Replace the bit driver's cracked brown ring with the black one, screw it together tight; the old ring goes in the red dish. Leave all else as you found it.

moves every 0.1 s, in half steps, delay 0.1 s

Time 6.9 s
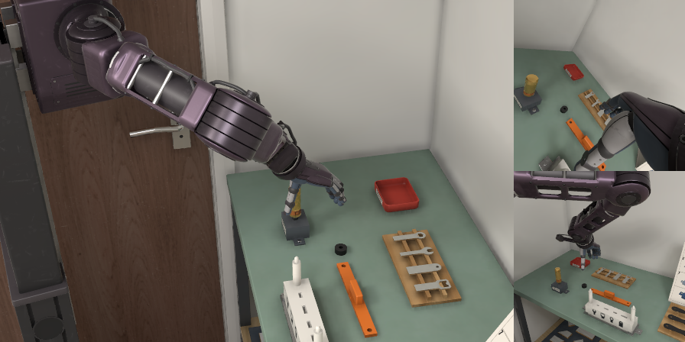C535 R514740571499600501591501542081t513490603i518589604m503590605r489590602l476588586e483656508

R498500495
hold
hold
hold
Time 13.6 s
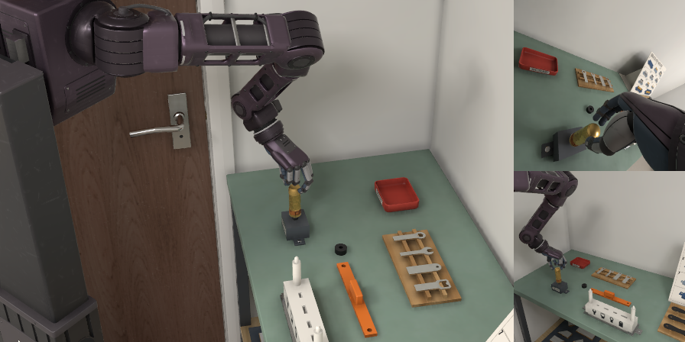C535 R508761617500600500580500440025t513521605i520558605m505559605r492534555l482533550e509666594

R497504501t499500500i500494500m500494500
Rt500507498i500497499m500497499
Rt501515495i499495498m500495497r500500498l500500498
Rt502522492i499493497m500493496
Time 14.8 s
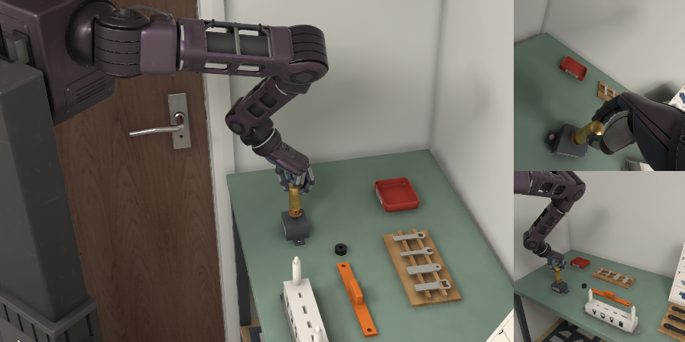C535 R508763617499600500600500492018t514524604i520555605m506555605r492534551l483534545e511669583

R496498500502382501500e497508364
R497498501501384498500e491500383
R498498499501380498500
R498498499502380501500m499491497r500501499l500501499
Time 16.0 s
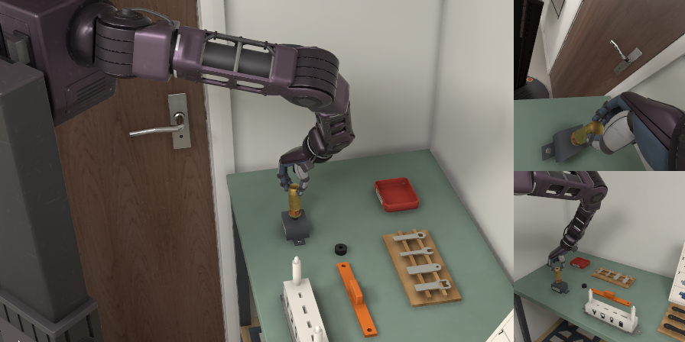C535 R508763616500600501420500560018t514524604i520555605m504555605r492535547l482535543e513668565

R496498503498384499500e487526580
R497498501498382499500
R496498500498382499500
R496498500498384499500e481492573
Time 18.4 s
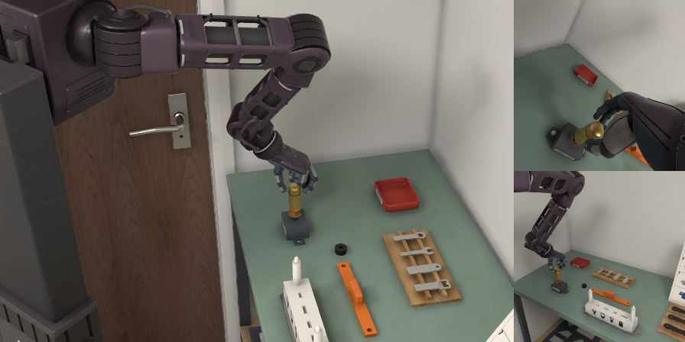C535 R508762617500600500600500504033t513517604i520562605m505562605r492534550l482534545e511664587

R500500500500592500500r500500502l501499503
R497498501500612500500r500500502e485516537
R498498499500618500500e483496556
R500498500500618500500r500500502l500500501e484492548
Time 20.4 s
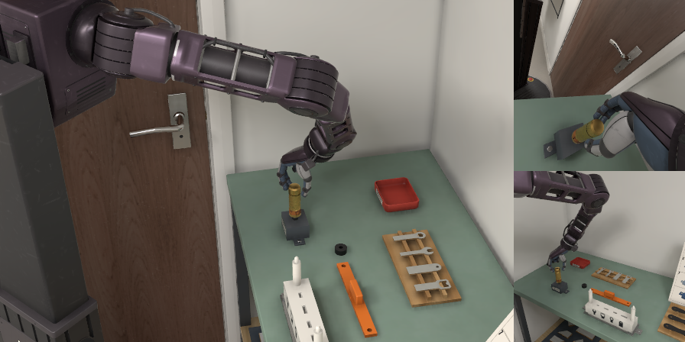C535 R509763616500600499435501576033t513517604i520562605m505562605r492534555l482533550e512670559

R493496506503618499500e507464499
R494496504503618499500
R499500497500618500500e493522486
R499502497500618500500e485554480
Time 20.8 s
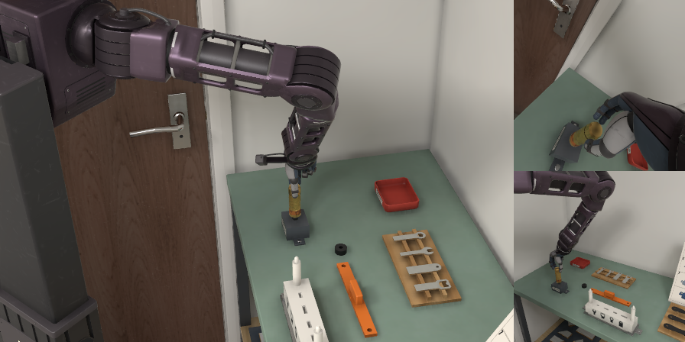C535 R509762617500600500515499599033t513517604i520562605m505562605r492534555l482533550e513664556

R498502495498618499500
R498500499498618499500
R498498504500614500500
R497498505501590498500e492536551
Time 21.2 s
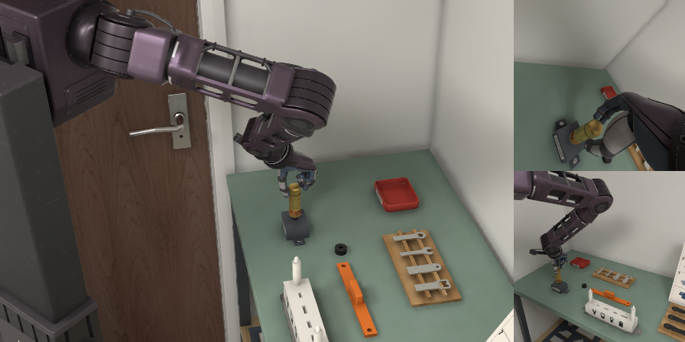C535 R509762616500600500586500552033t513517604i520562605m505562605r492534555l482533550e511675557

R496500505501566498500e499510559
R496500503500556500500e509474586
R499500502500552500500e509456599
R503498504499566497500t500505500i500494500m500495500e501456602
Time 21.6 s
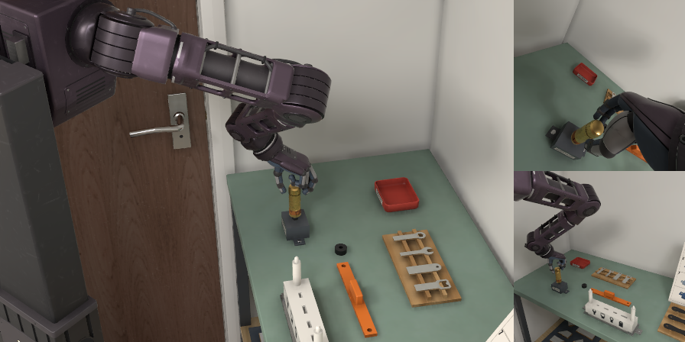C535 R508763616499600500600501498033t513517604i520562605m505562605r492534555l482533550e511677571

R503498504498592499500e490468597
R501496503498586499500i500494500m500495500e488482567
R498496504500546500500t500499500i500494500m500494500
R497498501i500494500m500494500
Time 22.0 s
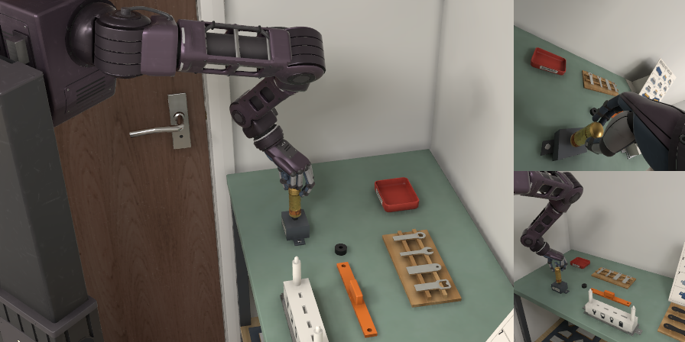C535 R509762616500600500583500445025t512520605i520556605m505557605r492534555l482533550e510670589

Ri500494500m500494500
Ri500494500m500500499
Rt500504499i499498499m500498499
Rt501511498i499497498m500496498r500500499l500500499
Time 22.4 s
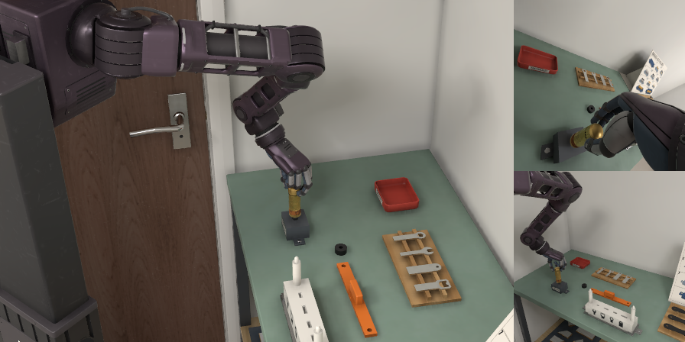C535 R509762616500600500580500440022t513517605i521551606m505553606r492534555l482533550e509670590

R495500502t501513498i499496498m500494498r500500497l500500498
R495500502t501511498i499494498l501500498
Rm499493498l501500498
Ri498493498r500500498l501501498
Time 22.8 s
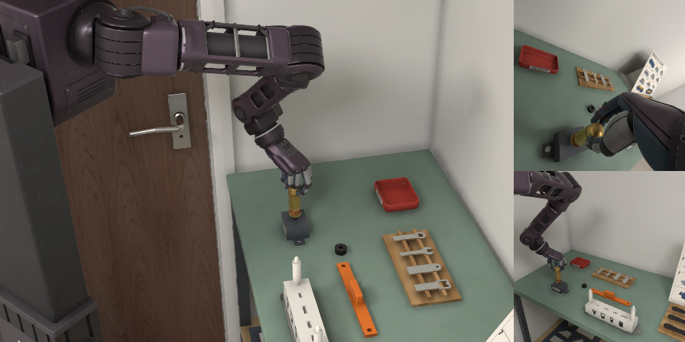C535 R509762617500600500580500440019t513521604i521552605m506553605r492534553l482533548e509670590

Rt500511498r500500498
R497500501500492500500t501513497i498492498m500492497r500500498l500500498
R497500501500452500500t501514496i499491497r500500498l500500498e504486495
R496500500500410500500r500500498e512490464
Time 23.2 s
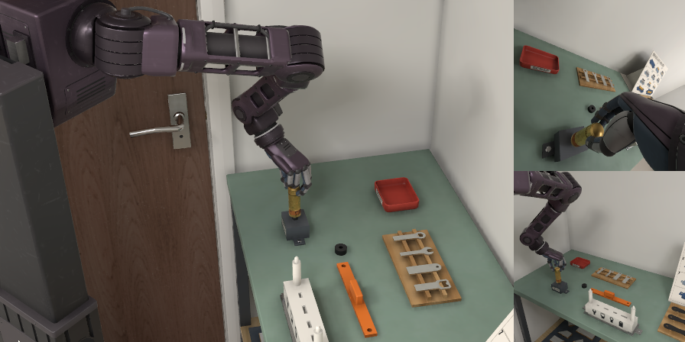C535 R509762617500600500582500442019t513521604i520551606m505553606r492534551l483533546e509670590

R494500499500388500500t500514496r500500498l500500498e517510417
R494500499500382500500e515522379
R495500497502384501500e505518366
R496500498502382501500r499501499l500501499e495512365
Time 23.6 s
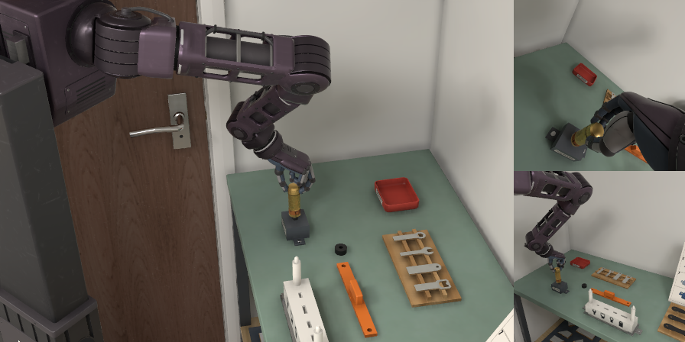C535 R508762617499600500599501513018t513521604i521551605m505552605r492534549l482533544e512671575

R496500498501380498500e491498388
R499500497501382498500e492484419
R499500497500384500500
R499500497502382501500r500501499l500501500
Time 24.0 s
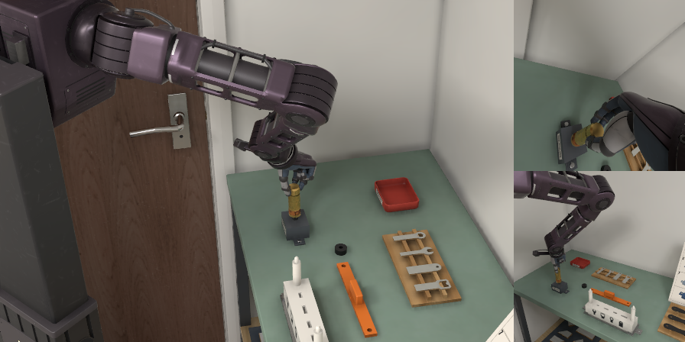C535 R508762617500600499555500584018t513521604i521551605m505552605r491535548l482534543e511670553

R500500500502382501500
R501500498500382500500e512480545
R500498500500384500500
R501500498498382499500e499526544
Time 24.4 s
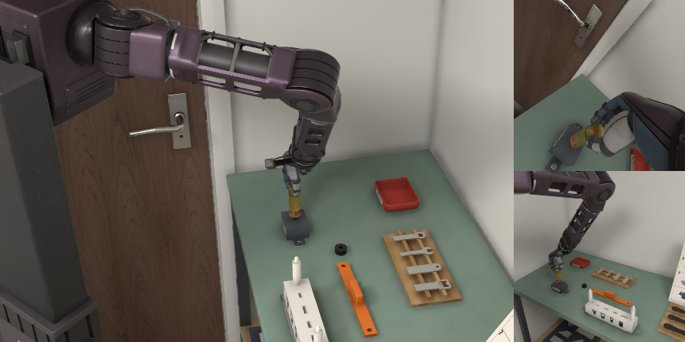C535 R508762617500600501472499596018t513521604i521551605m505552605r491536547l482535543e513665557

R501500498498384499500
R502500496498384499500
R502500501498386499500
R502500501498384499500
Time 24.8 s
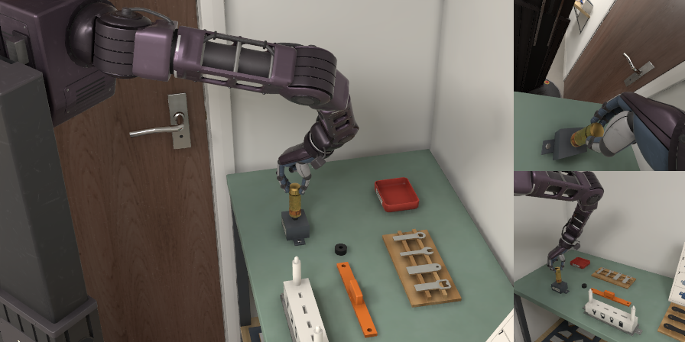C535 R508762616500600501409500541018t513521604i521551605m505553606r491536547l482535543e513669569

R502500501498384499500t499513497
R501500503500384500500
R501500503500382500500
R500500504500384500500e481484564
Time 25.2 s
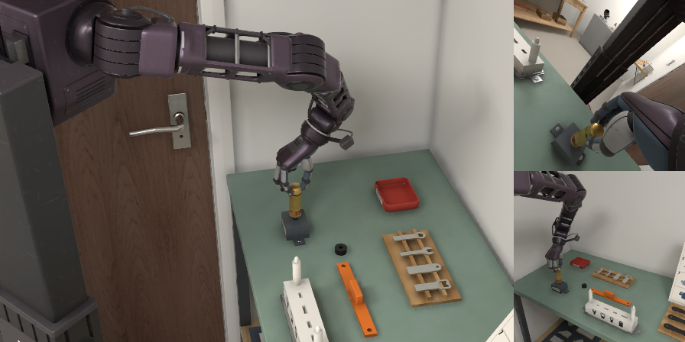C535 R508762616500600500410500457018t512521604i521551605m505553606r491536547l482535543e510672587

R498500504501384498500
R497500505501382498500
R496500505500382500500
R496500505500382500500
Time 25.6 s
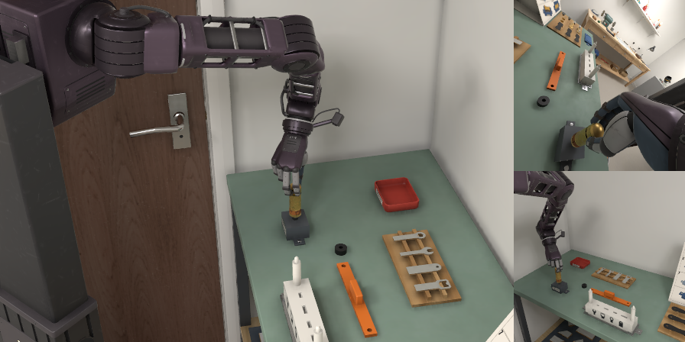C535 R509762616500600500473500404018t512520604i521550605m505553606r491536547l482535543e507668598

R495500502500384500500
R495500502500384500500e501480507
R496500503500384500500t501514497e509490486
R496500503500384500500e518500462
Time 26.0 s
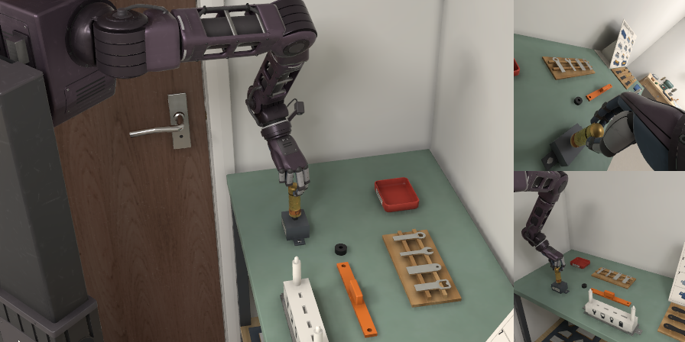C535 R509762616500600500556500417018t512520604i521550605m505552605r491536547l482535543e506663602

R496500500502386501500e523508440
R494500499502390501500t501511498i498494498m500494498e526510426
R494500499501424498500t500504499i499498499m500498499e519512436
R496500500501462498500t499499500i500501500m500501500
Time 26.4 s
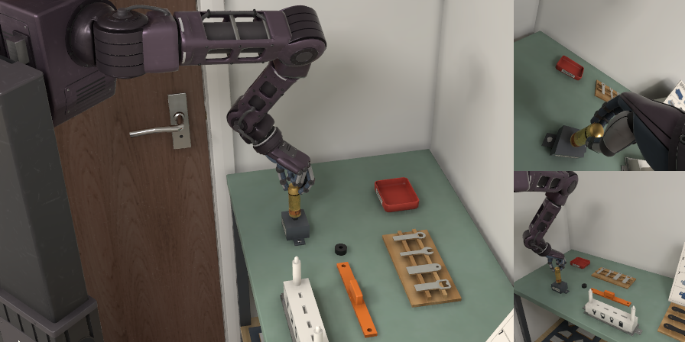C535 R509762617500600500599500487018t512520604i520550605m505552605r491536547l482535543e510663592

R496500500500486500500t499497500i500503500m500503500
Rt499495500i500504500m500505500
Rt500494500i500510500m500509500r500500501l500499501
Rt500499500i499511499m500509499r500498505l500498504
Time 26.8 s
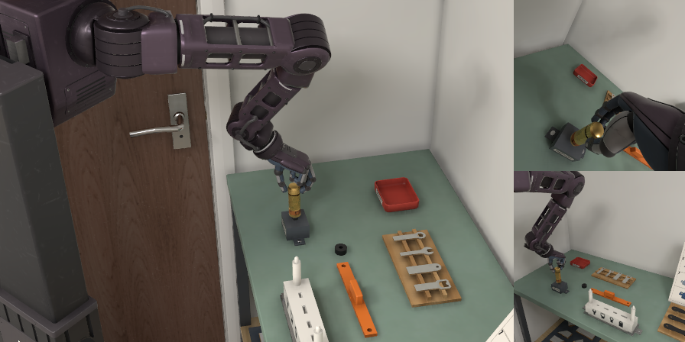C535 R508762617500600500600500505025t512518605i520554606m505556606r491536547l482535543e511664587

Ri500506500m500504500r500500504l500499503
Ri500501500r500499503
R500498500r500500502l500500501
R501498498m500499500l500500501
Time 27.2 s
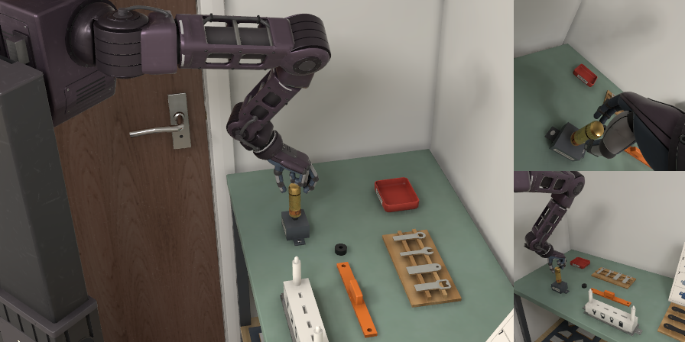C535 R508762617500600500600500504034t512516605i520563605m505563605r491535551l481534546e511664587

Rr500500502
Rl501500501
Rr500500502l501500501
Rl500500501
R499500502500522500500l500500501e500514491
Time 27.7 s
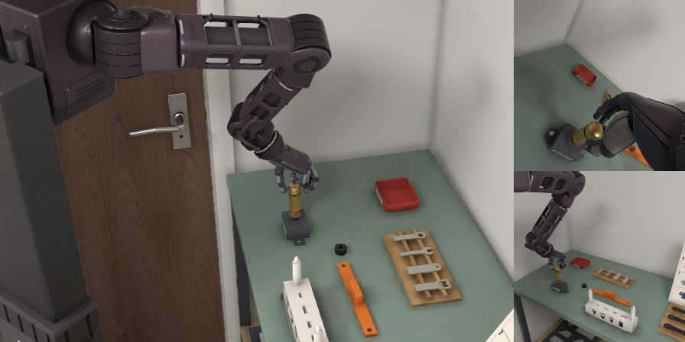C535 R509762616500600500600500504033t512517605i520562605m505562606r492534554l482533548e511664587

R499500502500566500500r500500501l500500501
R498500499500602500500l500500501
R497500501500614500500e484506548
R497500501500616500500e484494554
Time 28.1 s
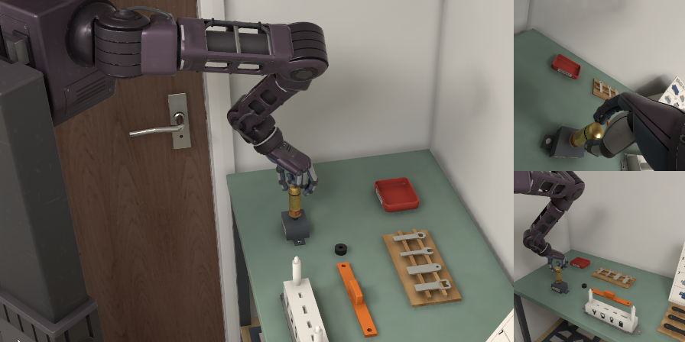C535 R509762616500600500593500462033t512517605i520562605m505562606r492534555l482533549e510669588

R497496501500620500500l501500501e485492546
R498498499500618500500e490502526
R498498499500618500500e495508506
R496498498500618500500l500499500e499514493
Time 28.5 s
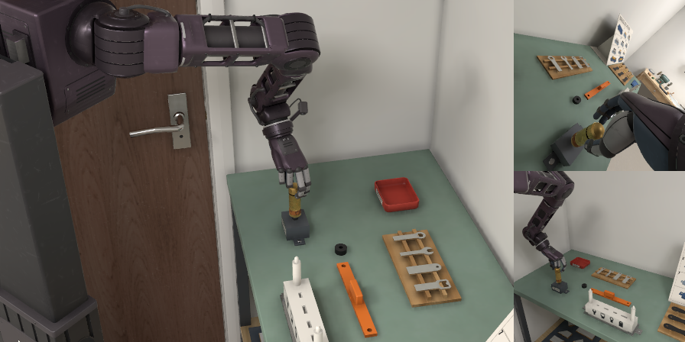C535 R509762616500600500531500405033t512517605i520562605m505562606r492534555l482533550e507668597

R496498498500616500500
R495500497500616500500
R495498497502618501500
R496498498502618501500
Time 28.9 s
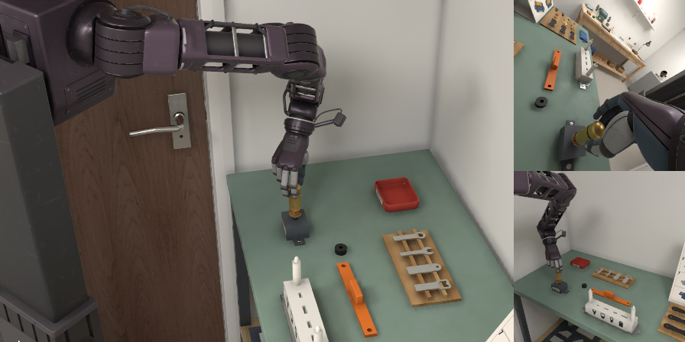C535 R509762616501600500447500415033t512517605i520562605m505562606r492534555l482533550e508672593

R496498498502616501500e517506440
R496500498500618500500
R496498500500616500500
R496498500502618501500
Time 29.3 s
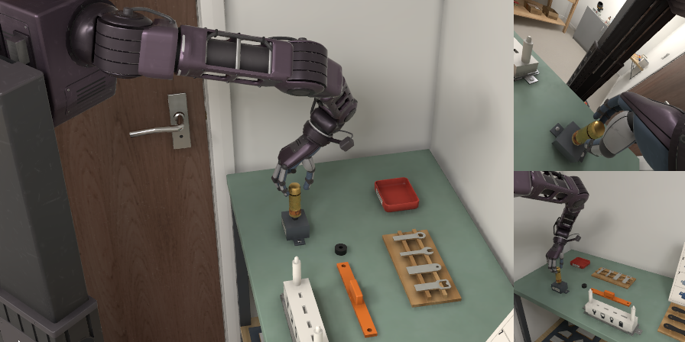C535 R509762616501600500401501486033t512517605i520562605m505562606r492534555l482532550e511673580

R494498499502616501500
R495498497503618499500
R494498499501616498500
R493498501501618498500
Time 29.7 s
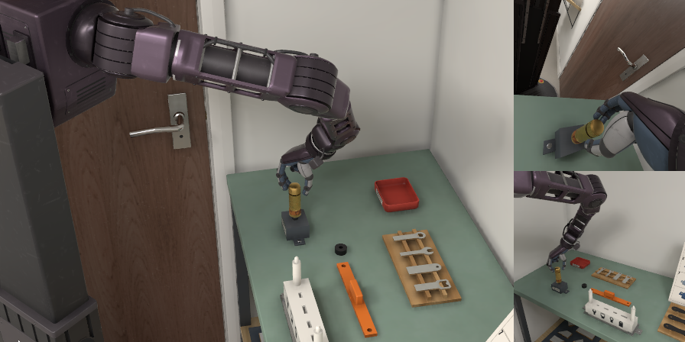C535 R509762616500600499425500567033t512517605i520562605m505562606r492534555l482532550e512670561

R493498506503616499500
R493496506504616500500e506470505
R496496505504618500500e499502497
R499502497498618499500e489540477
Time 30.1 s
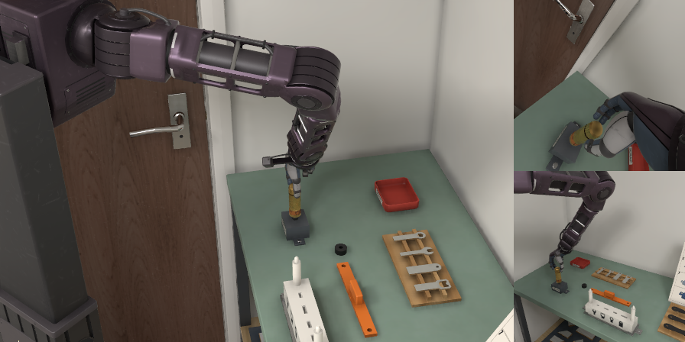C535 R508762617500600501502499600033t512517605i520562605m505562606r492534555l482532550e513663556

R500502496497618501500
R500500496497620501500
R499498502501618498500
R498500504499604497500
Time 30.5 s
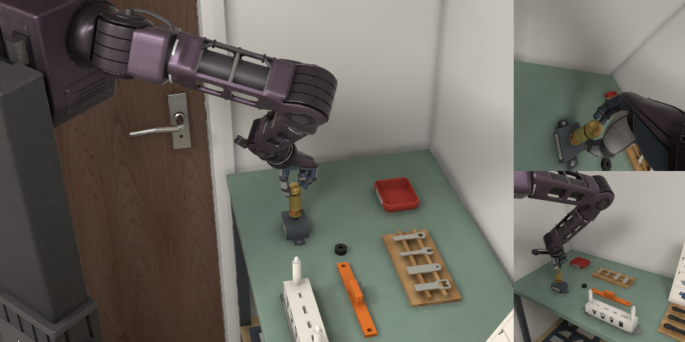C535 R509762616499600500579501562033t512517605i520562605m505562606r492534555l482532550e511672556

R496500503499580497500e493530548
R496500505500558500500e504492566
R498500504500552500500e510462591
R501498503501556498500t500505500i500495500m500495500e506454600
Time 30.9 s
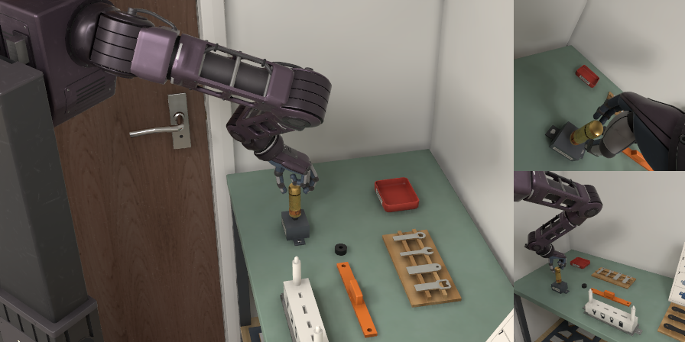C535 R508762616499600500600501504033t512517605i520562605m505562606r492534555l482532550e510678568

R503496504499576497500e496460598
R501496503498594499500t500505500i500494500m500494500e488474587
R498496504500570500500t501500500i500494500m500494500
R498498504500530500500t501499500i500494500m500494500e495496520
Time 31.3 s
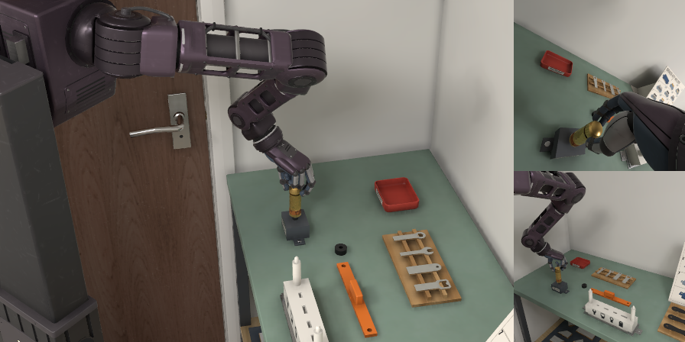C535 R509762616500600500587500451025t512520605i520557605m505557606r492534555l482532550e510670588

Ri499494500m500494500
Ri499499500m500494500
Rt501506499i499498499m500499499
Rt501512498i499496499m500498498r500500499l500501499
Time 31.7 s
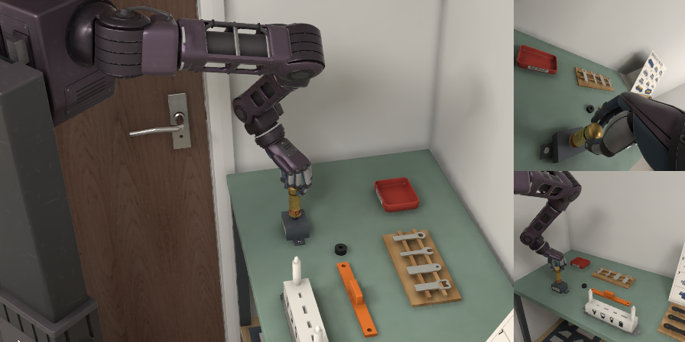C535 R509762616500600500580500440022t512518605i520552606m505551606r492534555l482532550e509669590

Rt501517496i499493498m500496497r500500497l501500498
R496500503t501512497i499494498
R496500503t501512497i499492497m500493497l501500498
Rr500500498l501500498
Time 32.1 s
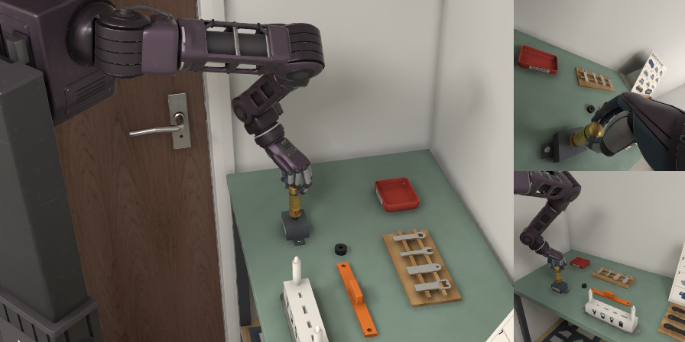C535 R509762617500600500580500440019t512521604i520553606m505552605r492534553l482533548e509670590

Rr500500498
Rt501513497i499493498r500500498l500500498
R497498501500478500500r500500498l500500498
R497498501500432500500t501514497r500500498
R497500501500398500500i499492498r500500498l500501498e516498443
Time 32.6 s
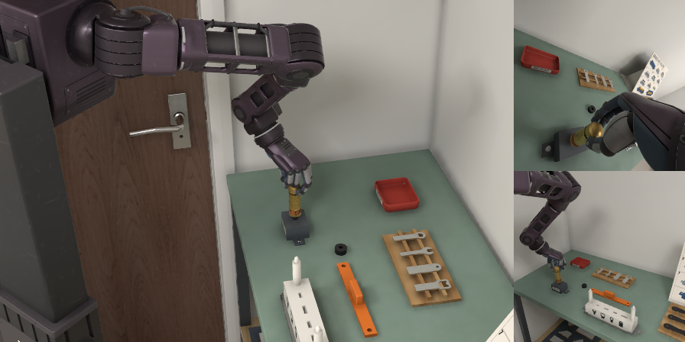C535 R509762617500600500584500445019t512520604i520552605m505552605r492534551l482533545e509669590

R495500502502386501500t501515496m499493497r500501498e517514398
R494500499502384501500t501516496i498491497m499492497e512520371
R496500498502382501500l500501499e502516364
R496498500501382498500r500501499e492508370
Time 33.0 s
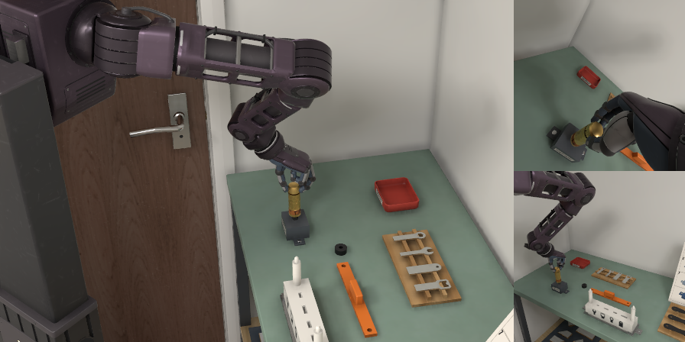C535 R509762617499600500598501521018t512521604i521552606m505552605r492535548l482534543e512671572

R498498499501382498500
R498500499501384498500e495478436
R498500499502384501500
R498498499501384503500
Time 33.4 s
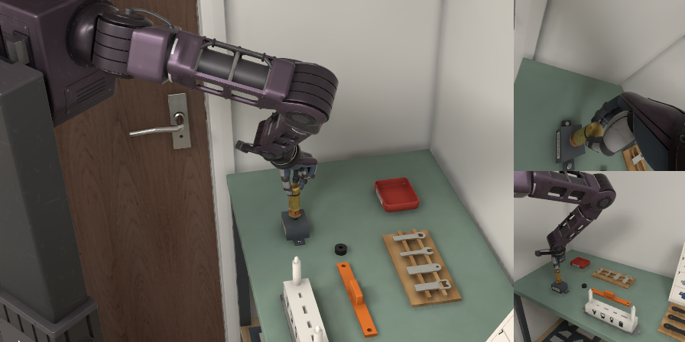C535 R508762617501600499547500588018t513521604i520552605m504551605r492535547l482535543e511669552

R500498500500384500500
R499498502500382500500e510486553
R499498502500382500500e503512546
R499498497497386501500e499530546
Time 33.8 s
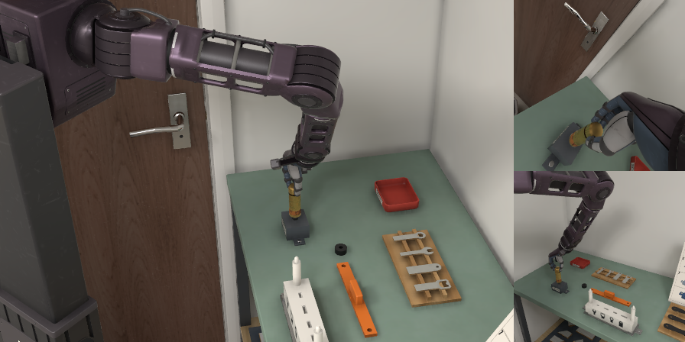C535 R508762617501600501463499593018t513521605i520552606m504551605r492535547l482535543e513664558

R499498497497384501500
R501500498498384499500
R500500500500384500500t499515496i499490497r499501499e489524581
R500498500498382499500
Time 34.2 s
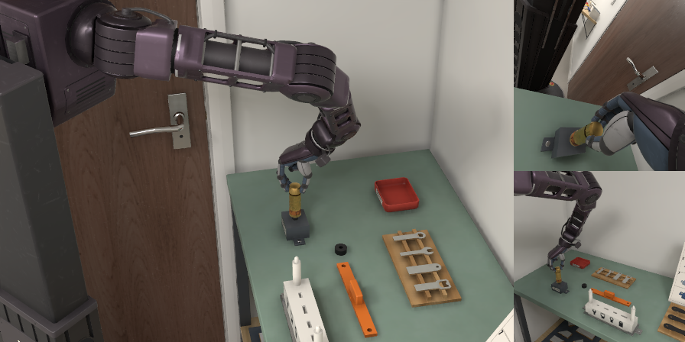C535 R508762617500600501406500533018t513522604i520553606m504552606r492535547l482535543e513669571

R500498500498384499500
R499500502498384499500
R498500504500384500500e481492573
R498498504500384500500
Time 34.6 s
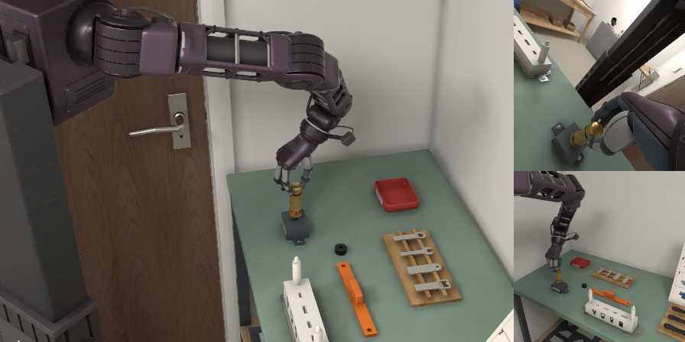C535 R509762616500600500414500450018t512522604i521552606m504552606r491536547l482535543e509672588

R498498504501384498500
R496500503501382498500
R496500503500382500500
R496498503500384500500
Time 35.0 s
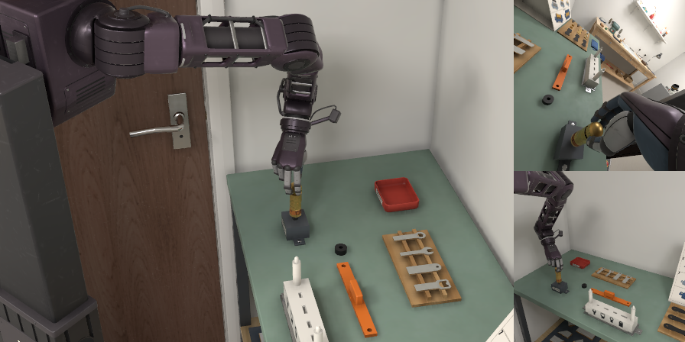C535 R509762616500600500482500402018t511522604i521552606m504552606r491536547l482535543e507668598

R496498503501384498500
R496500503500384500500e501478507
R495500502500384500500
R496498500500384500500
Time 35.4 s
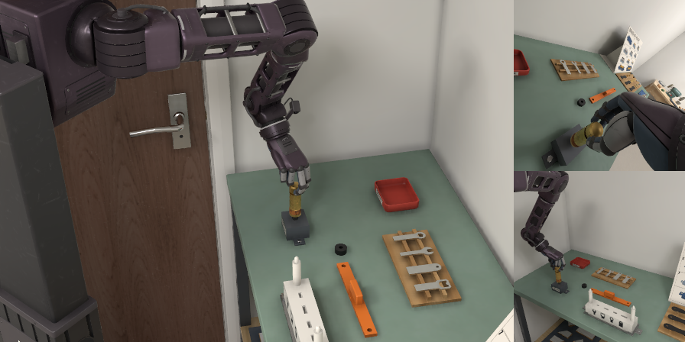C535 R509762617500600500563500422018t511521604i521552606m504552606r491536547l482535543e506662602

R497500501500386500500
R497500501503402499500t500508498i499495498m500495498
R497498501503440499500t500501500i500499500m500499500
R496498503501472498500t500498500i500502500m500502500
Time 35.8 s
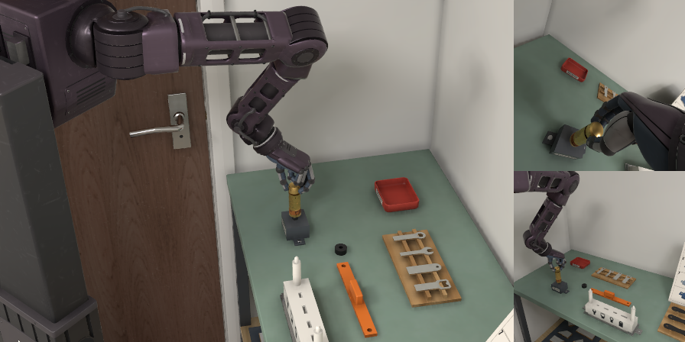C535 R509762617500600500600500492018t511521604i521552606m504552606r491536547l482535543e511663591

Rt500497500i500504500m500504500
Rt500493500i500510500m500510500r500500501l500500501
R498500499t500495500i499509500m501509499r500499503l500499503
Rt501499500i499506500r501497504l500498505
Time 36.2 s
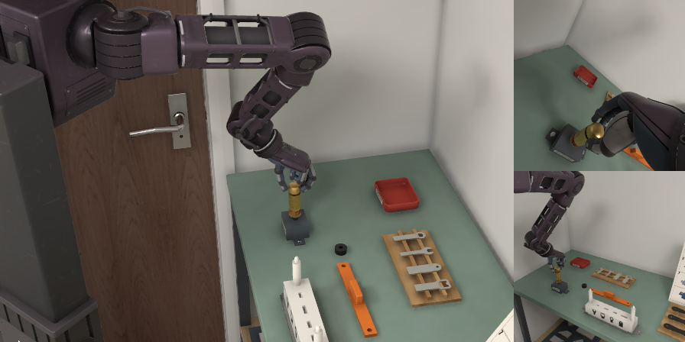C535 R508762617500600500600500505026t512518605i521556606m504557606r491536547l482535543e511664588

Ri499501500m501501500r500498505
R498500499500522500500m500499500r500499502l500500503e500512491
R500500500500568500500r500500502l500501502
R500498500500604500500r500500502l501500501
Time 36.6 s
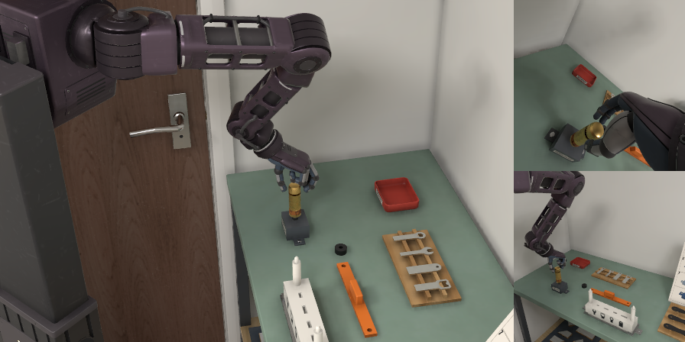C535 R509762617500600500600500499033t512516605i520562606m505562605r492534552l482533548e511665587

R497498501500616500500l501500501e484510543
R497500501500618500500r500500502e484492554
R497498501500618500500r500500502l500500501e484490548
R498498499500618500500
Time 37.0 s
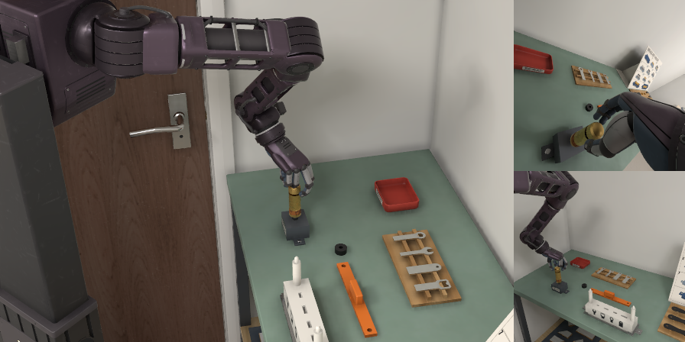C535 R509762617500600500568500427033t512516605i520562606m505562605r492534554l482533549e508668594

R499498497500616500500e496510505
R498498495500618500500e500510496
R496498498500616500500
R496500500500616500500
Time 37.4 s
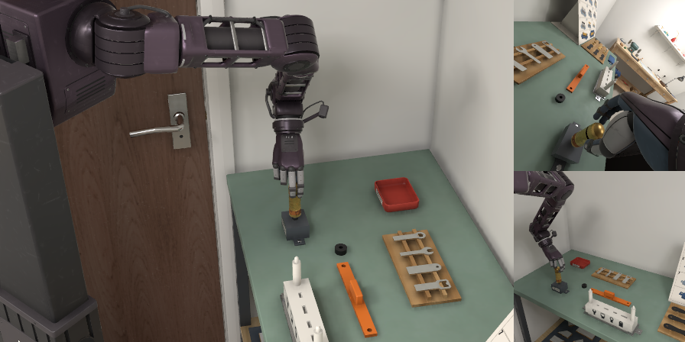C535 R509762616501600500487500401033t512516605i520562606m505562605r492534555l482533550e507669597

R496498498502616501500
R496498498502616501500
R496498498502618501500
R496500498500618500500
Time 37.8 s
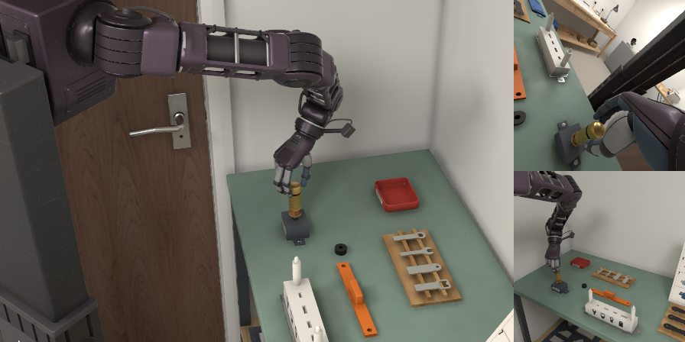C535 R509762616500600500416500445033t512516605i520562606m505562605r492534555l482533550e509673587

R496498498500616500500
R494498499502616501500
R494498499503616499500
R494500499501616498500
